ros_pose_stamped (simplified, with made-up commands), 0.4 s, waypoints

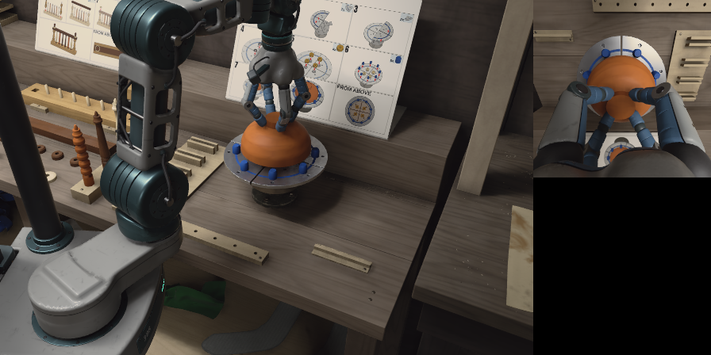R 364 413 207, 0 0 -100, -38 92 0, 41, tips 0 -32 157, 29 0 157, 0 28 157, -32 0 157. Base. Camera 424 -576 786, -6 80 -60, 100 8 0
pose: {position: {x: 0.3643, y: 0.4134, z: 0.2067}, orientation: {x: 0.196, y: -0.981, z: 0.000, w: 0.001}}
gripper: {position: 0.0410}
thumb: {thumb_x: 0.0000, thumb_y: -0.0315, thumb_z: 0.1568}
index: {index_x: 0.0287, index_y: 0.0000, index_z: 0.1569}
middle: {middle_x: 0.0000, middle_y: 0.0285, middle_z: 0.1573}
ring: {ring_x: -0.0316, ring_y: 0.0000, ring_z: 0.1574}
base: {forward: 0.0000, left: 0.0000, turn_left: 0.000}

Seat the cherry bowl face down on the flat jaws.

pose: {position: {x: 0.3638, y: 0.4136, z: 0.1971}, orientation: {x: 0.196, y: -0.981, z: 0.000, w: 0.001}}
gripper: {position: 0.0266}
thumb: {thumb_x: 0.0000, thumb_y: -0.0120, thumb_z: 0.1484}
index: {index_x: 0.0007, index_y: 0.0020, index_z: 0.1419}
middle: {middle_x: 0.0000, middle_y: -0.0012, middle_z: 0.1413}
ring: {ring_x: -0.0016, ring_y: 0.0020, ring_z: 0.1424}
base: {forward: 0.0002, left: 0.0000, turn_left: 0.000}
